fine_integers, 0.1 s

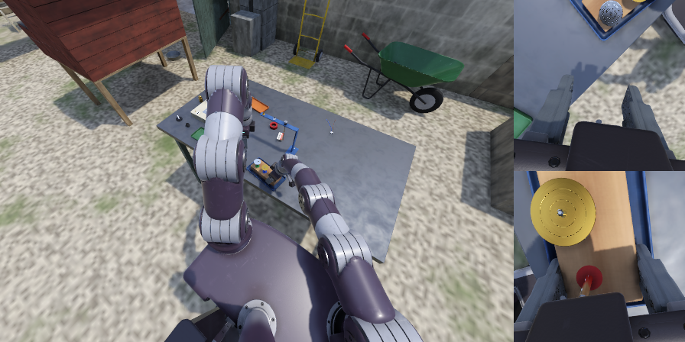R 452 280 873, 4 32 -95, 99 -10 0, 70. L 426 440 1075, 0 0 -100, -83 -56 0, 52. Base. Camera -1 46 1727, 43 32 -85, 61 -80 0
45205,28037,87268,-21576,-19423,-3569,6968,42610,43997,107478,-27685,14798,75,5189,0,0,0

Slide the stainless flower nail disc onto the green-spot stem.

45270,28100,86402,-21551,-19384,-3645,5978,42595,43979,107489,-27687,14800,73,5189,4,10,-2
